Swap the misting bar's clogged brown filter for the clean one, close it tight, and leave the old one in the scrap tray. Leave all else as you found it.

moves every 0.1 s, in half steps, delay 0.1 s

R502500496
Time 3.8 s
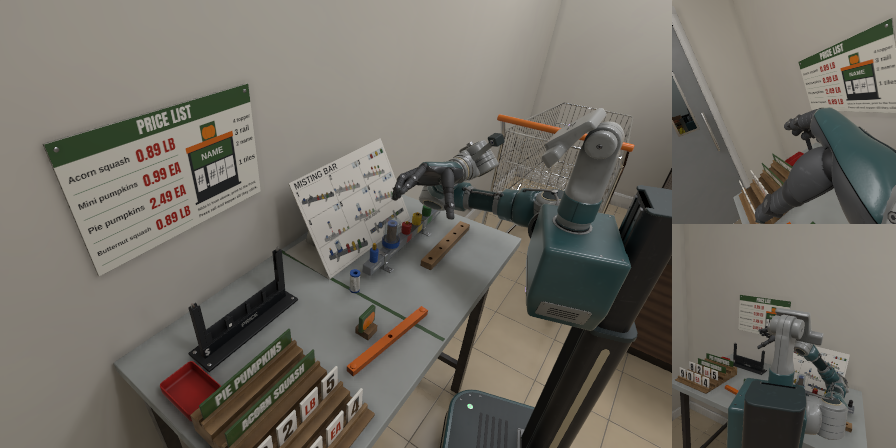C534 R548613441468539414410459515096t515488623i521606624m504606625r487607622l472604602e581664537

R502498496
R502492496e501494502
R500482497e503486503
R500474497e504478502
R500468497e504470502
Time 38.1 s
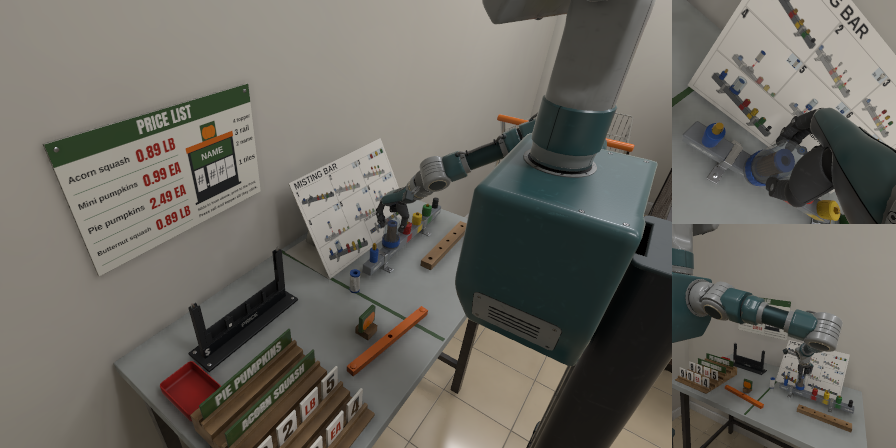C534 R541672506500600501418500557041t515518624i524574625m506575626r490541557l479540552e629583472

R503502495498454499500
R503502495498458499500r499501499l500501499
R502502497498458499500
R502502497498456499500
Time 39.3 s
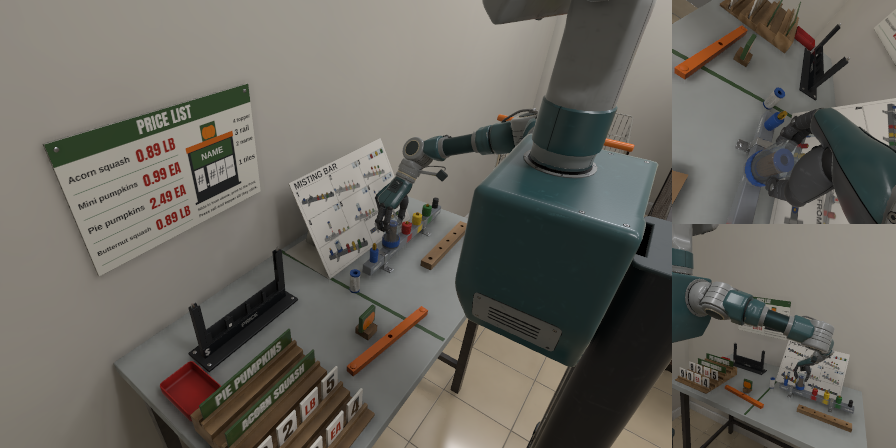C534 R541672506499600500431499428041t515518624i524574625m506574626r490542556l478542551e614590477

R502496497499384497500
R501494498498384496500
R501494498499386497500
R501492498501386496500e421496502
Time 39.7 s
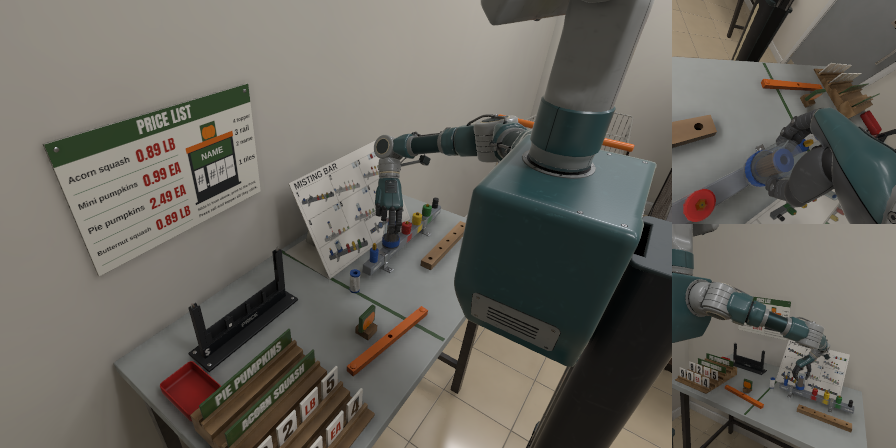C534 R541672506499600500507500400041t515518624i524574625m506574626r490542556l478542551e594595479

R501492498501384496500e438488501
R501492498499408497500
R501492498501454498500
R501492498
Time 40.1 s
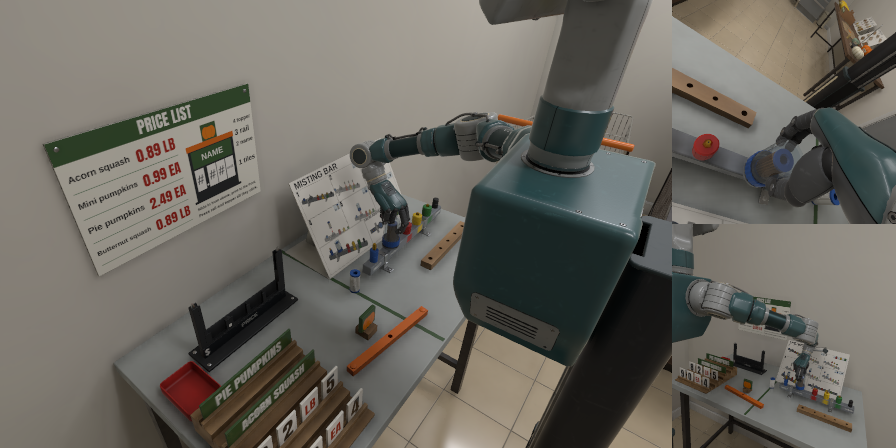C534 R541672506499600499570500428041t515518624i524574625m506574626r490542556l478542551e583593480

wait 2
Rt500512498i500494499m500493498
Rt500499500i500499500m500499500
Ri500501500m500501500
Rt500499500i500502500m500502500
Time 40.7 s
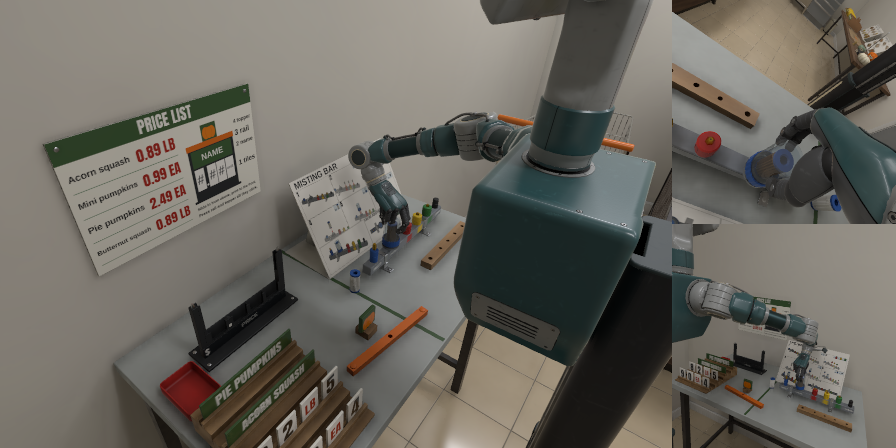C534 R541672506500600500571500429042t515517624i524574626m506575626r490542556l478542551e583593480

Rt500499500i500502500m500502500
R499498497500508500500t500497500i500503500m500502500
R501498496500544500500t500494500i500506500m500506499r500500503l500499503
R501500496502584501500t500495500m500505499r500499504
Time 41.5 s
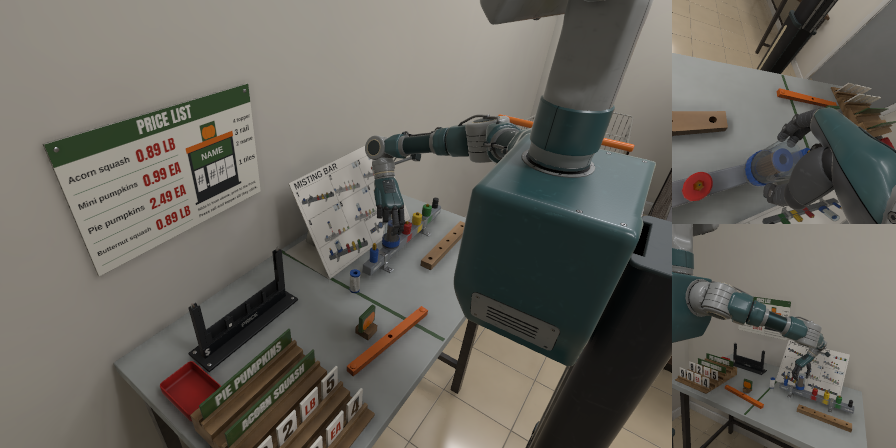C534 R541672506500600501508501400057t515511624i524582626m506583625r490540562l478540556e591595480

R499500494502612501500r500500502e593484491
R501498496501612503500r500500502
R501500496501614503500l501500502
R501500496503612502500
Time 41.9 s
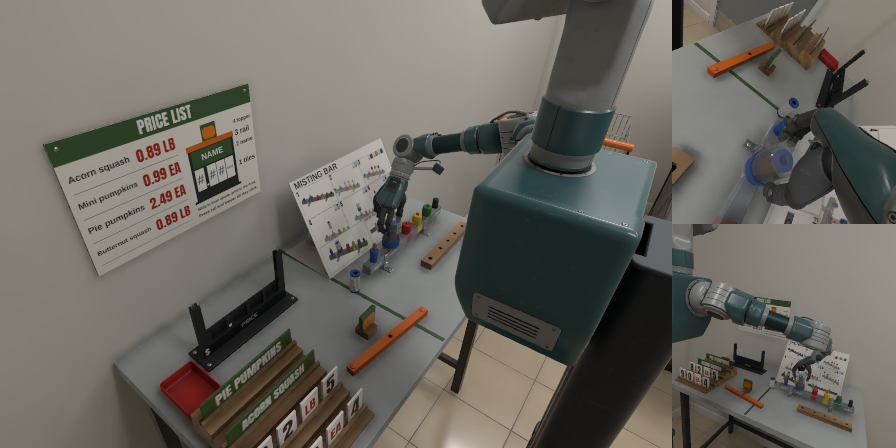C534 R541672506501600500434501425056t515511624i523583626m506583625r490540565l478539558e610591478

R499498494503598502500
R500498493502584501500
R499500494502574501500
R501500496502562501500
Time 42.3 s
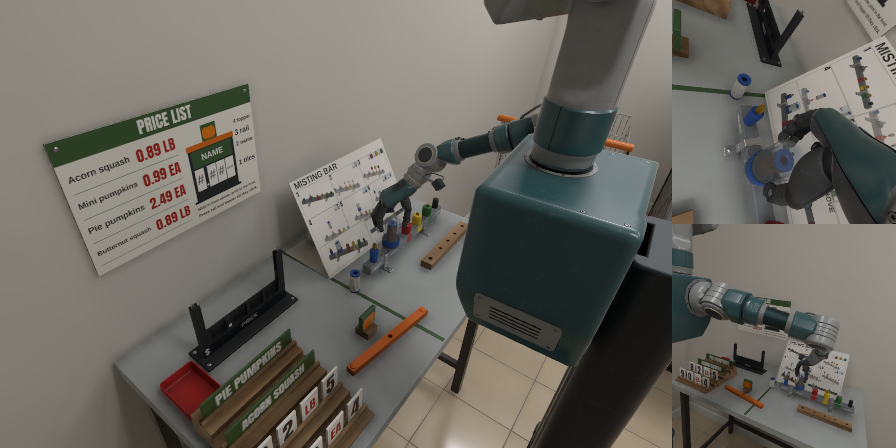C534 R541672506501600500400501493056t515511624i523583626m506583625r490541566l479539559e626583473

R499498494501550503500
R499496494501544503500
R499498494500544500500
R499498494500544500500
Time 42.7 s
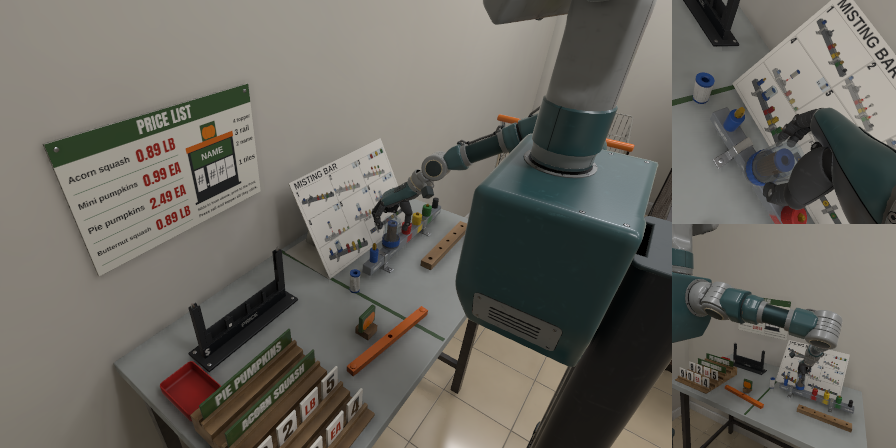C534 R541672506500600500403500525056t515511624i523583626m506583625r490541566l479539559e629581472

R499500494500546500500
R501500496501550498500
R499498497503552499500
R498498499502552501500
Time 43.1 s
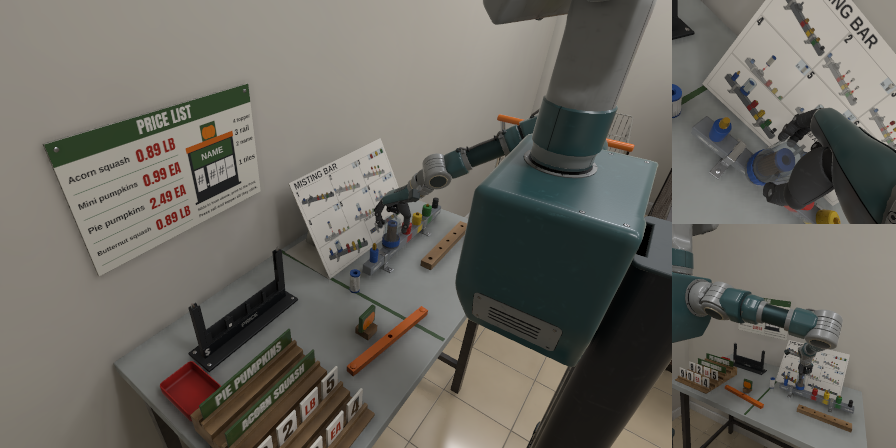C534 R541672505501600499417501555056t515511624i523583626m506583625r490541566l479539559e629581472

R498498499502564501500
R499500497503588499500e468526512
R498498496503606499500
R497496498503612499500
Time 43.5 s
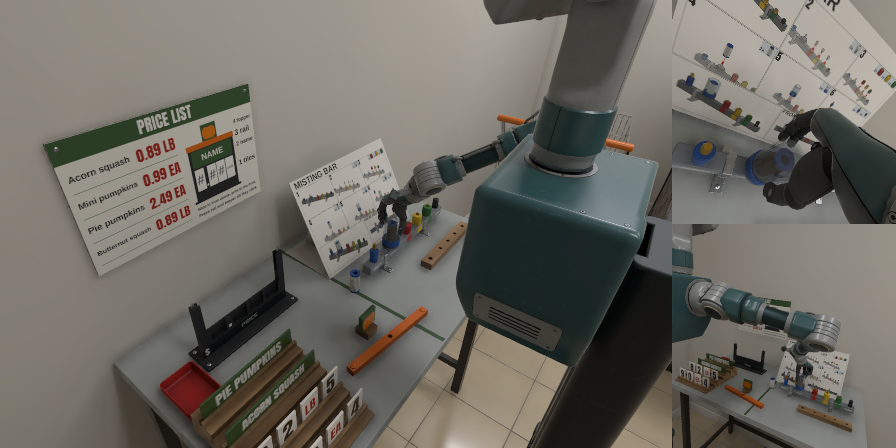C534 R541672505500600500452500588056t515511624i523583626m506583625r490541566l479539559e626585473

R499500497500612500500
R501500498501612498500
R501500498501612498500
R498500496501612498500e416546503
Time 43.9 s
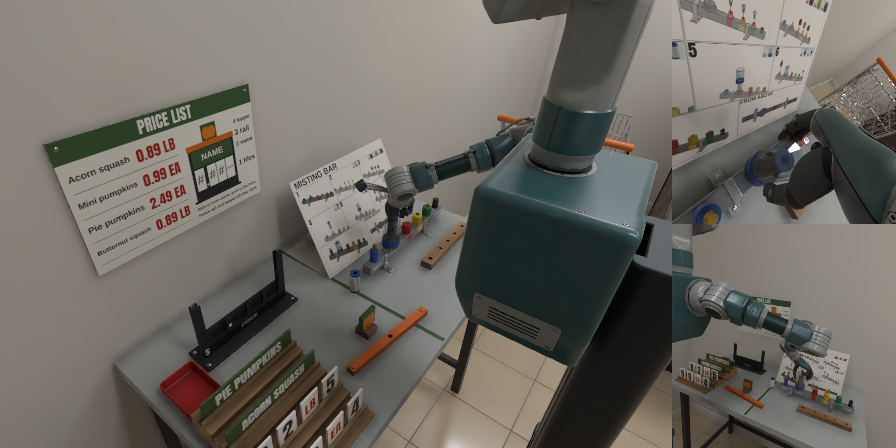C534 R541672506499600500530500595056t515511624i523583626m506583625r490541566l479539559e612596476

R499500494499588497500
R499498494499546497500
hold
hold
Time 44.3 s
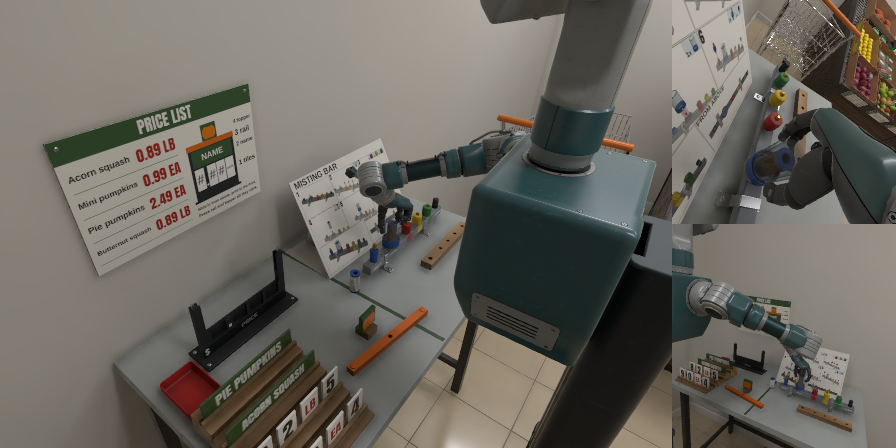C534 R540672506500600500578500562056t515511624i523583626m506583625r490541566l479539559e599603476

hold
hold
Rt500503500i500498500m500497500
Rt500505500i500495500m500495500
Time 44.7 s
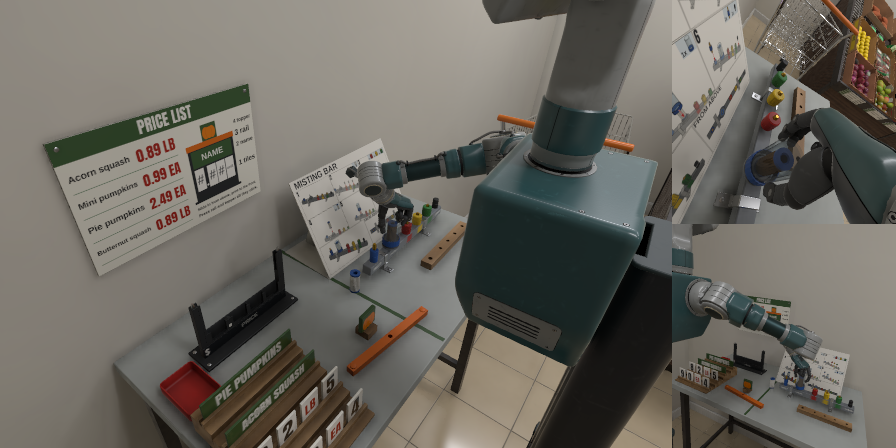C534 R541672505500600500579500562056t515511624i523583626m506583625r490541566l479539559e599603476

Rm500495500
Rt500504500i500495500m500495500
Rt500504500i500495500m500495500
Rt500504500i500499500m500500499
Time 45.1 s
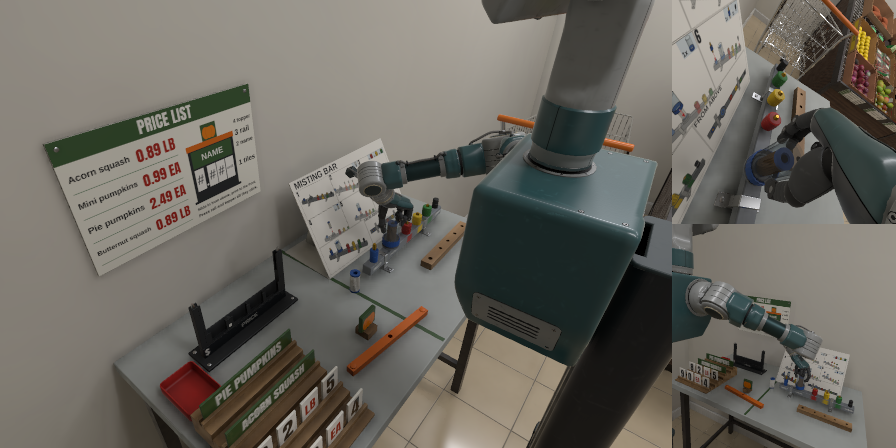C534 R541672506500600500579499562047t515516625i523578626m506578625r490541566l479539559e599603476

Rt500504500m500501500
R499498497500494500500t500507499i500496499m500496499
R499498497499456502500t501515497i499490498m500490498r500500497l500500497
R501500498499414502500t501521495i499486498m500486497
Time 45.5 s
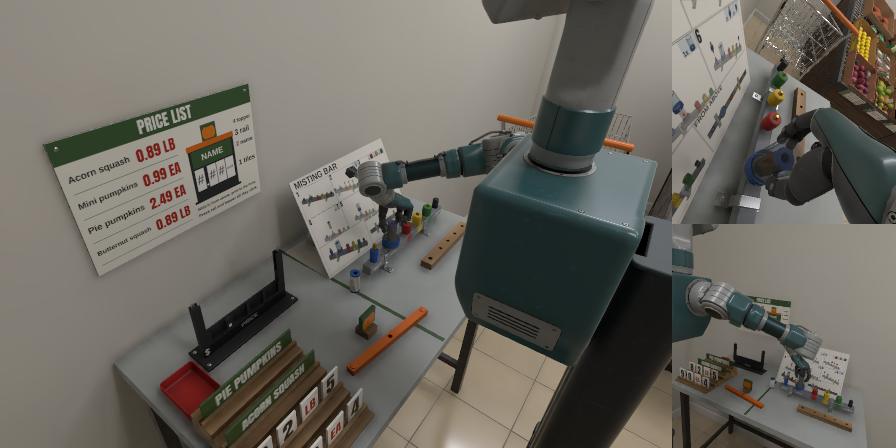C534 R541672505501600500578500563044t515519625i524578626m506578625r490541566l479539559e599603476

R502498497499392502500r500500497
R501498496500388500500t502522495i499488498m500487497r500500497l501501498
R501500496500388500500l501501498
R501500496497388501500t501523494r500500497l501501498
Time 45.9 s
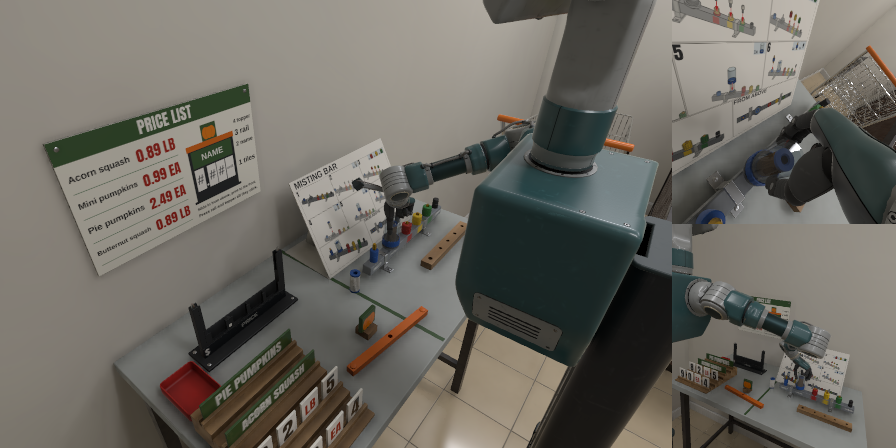C534 R541672506500600500520500598041t516519624i524575625m506576625r490540562l479540556e614595475

R502500494497388501500r500501497l500500498
R502500494499392502500
R502500494499412502500r500501497l500500498e529460493
R501500496499436502500
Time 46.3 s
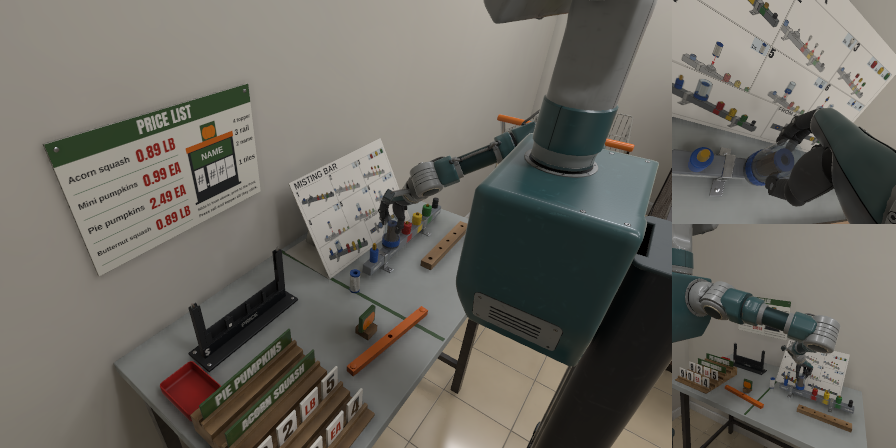C534 R541672506501600500443500582041t516519624i524575625m506576625r490541559l479540553e627584473

R501500496497448501500
R501500496497450501500r500501498l500501499
R501502496497452501500
R501500496500454500500
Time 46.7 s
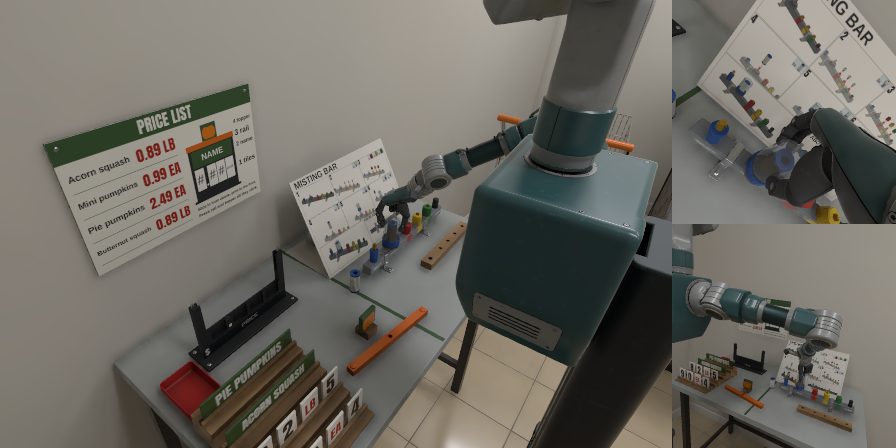C534 R541672506500600500414500551041t516519624i524575625m506576625r490542557l478541552e629580472

R501500496500456500500
R501502496500458500500
R501500496498456499500
R501500496499450497500
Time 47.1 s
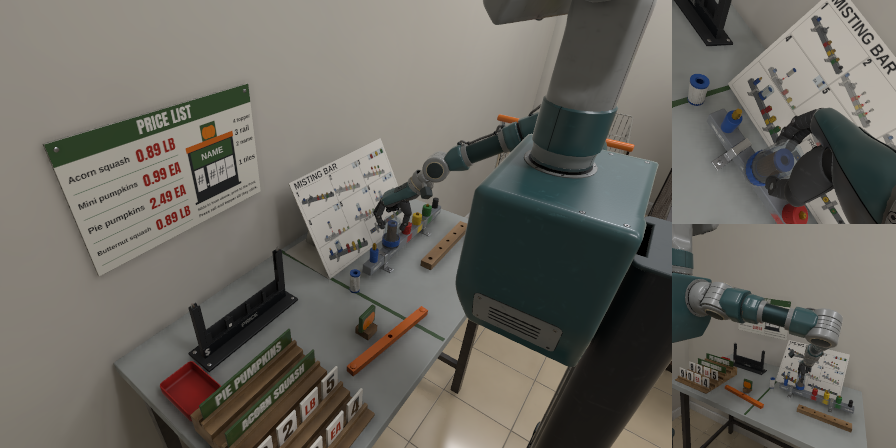C534 R541672506499600500403499522041t516519624i524575625m506575625r490542556l478542551e628580473

R501502496499438497500
R499500494500428500500e464520514
R499500494497418501500
R501500496498404499500
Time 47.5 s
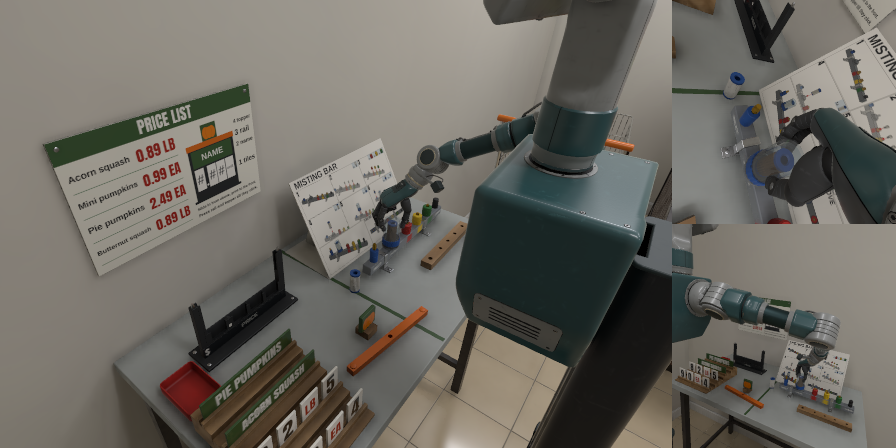C534 R541672506500600500402500481041t516519624i524575625m506575625r490542556l478542551e624583474

R501500496498392499500
R499498497498386499500
R499498497499386497500t499523494r500501500e388526518
R501496496501388498500
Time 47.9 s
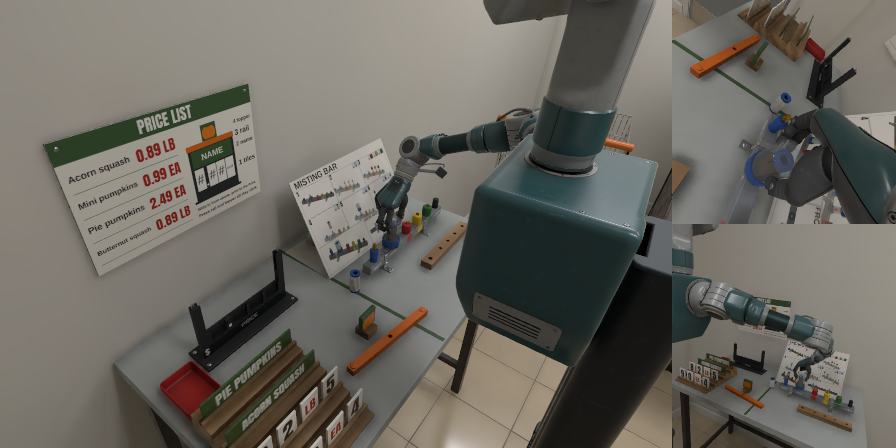C534 R541672506499600500440499420041t516519624i524574625m506575625r490542556l478542551e608591478

R501494496501388498500
R499494497499386497500
R499492497499386497500e422498500
R499490497501386498500e443488502
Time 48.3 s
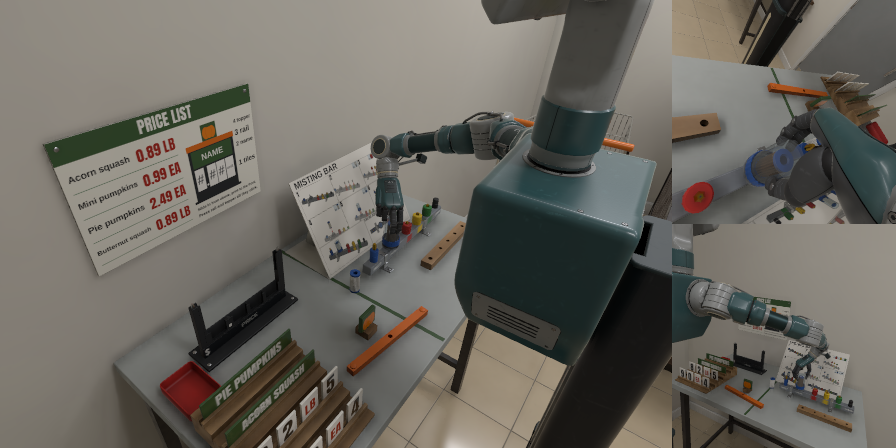C534 R541672506499600500516500401041t516519624i524574625m506575625r490543556l478542551e589593480

R501492498501408498500
R501496498502450497500
R504498498502484497500
hold
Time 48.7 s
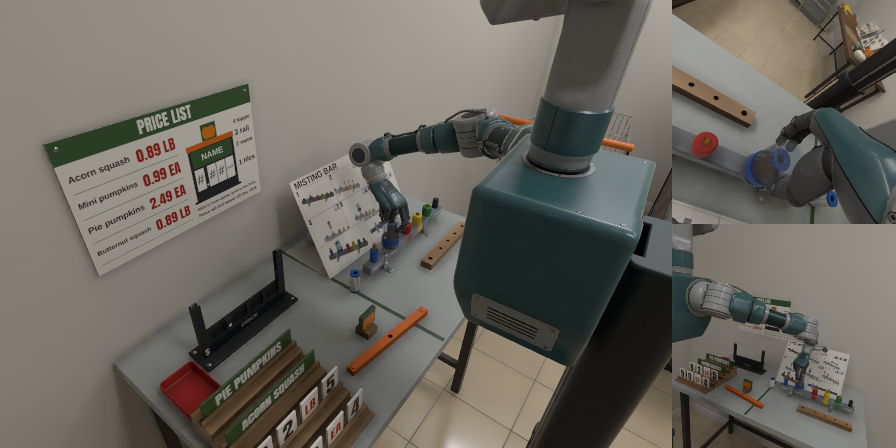C534 R540671505499600499570500429041t514519624i524574625m506575625r490543556l478542551e582591480

hold
hold
Rt502523495
R501496496
hold
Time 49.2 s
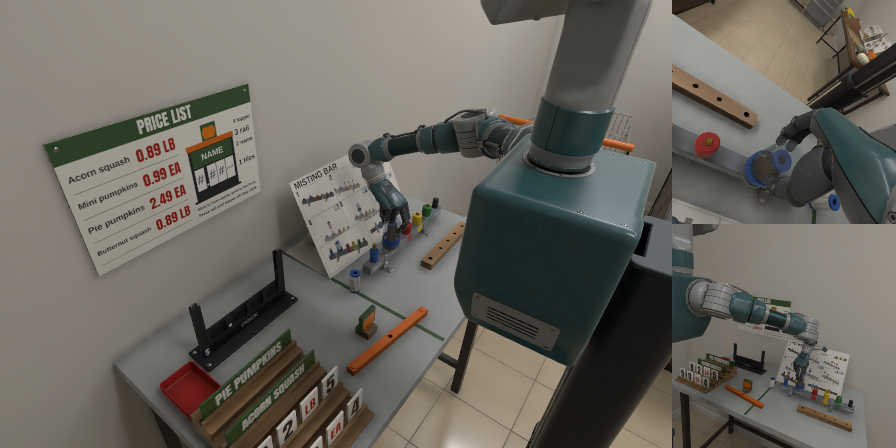C534 R541671505500600500571500429041t514519624i524574625m506575625r490543556l478542551e582591480

hold
hold
R502490497
R501480496t503523494
R499458497
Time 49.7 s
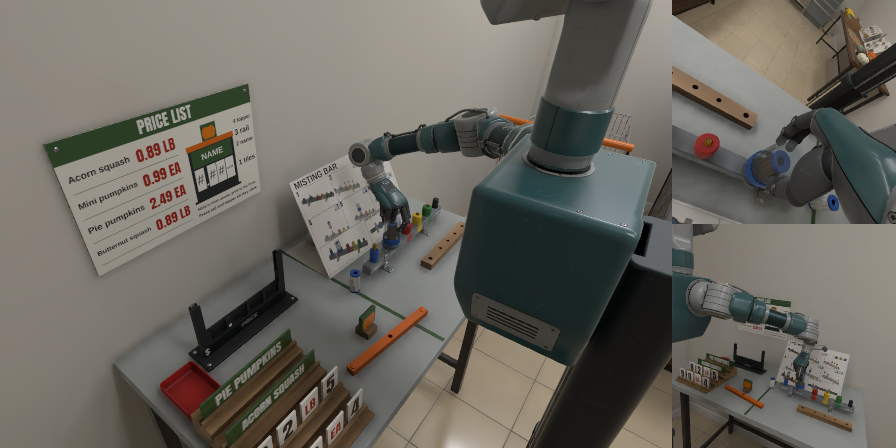C534 R541670505500600500571500429041t514519624i524574625m506575625r490543556l478542551e583591480

R501438496
R502420497500504500500
R502416494500510500500
R502426489500524500500
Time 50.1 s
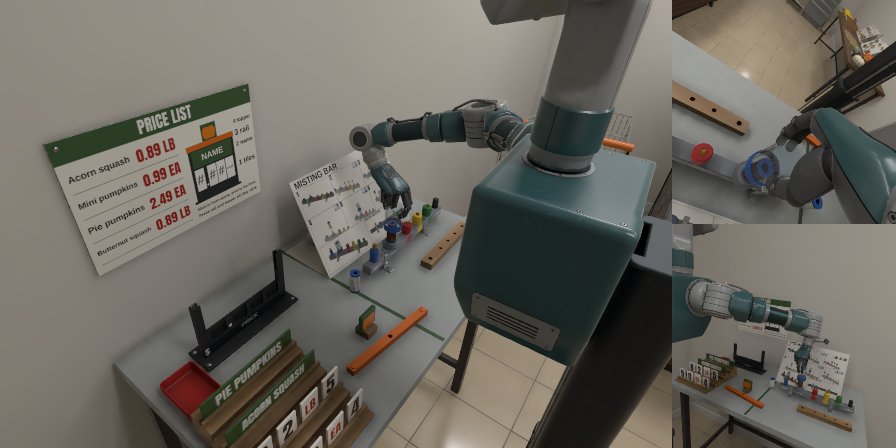C534 R541657505500600500569500428041t515519624i524574625m506575625r490543556l478542551e587586482

R506442485500540500500e527478504
R509460480500562500500e538484502
R514476473500580500500e557488498
R516488470500592500500
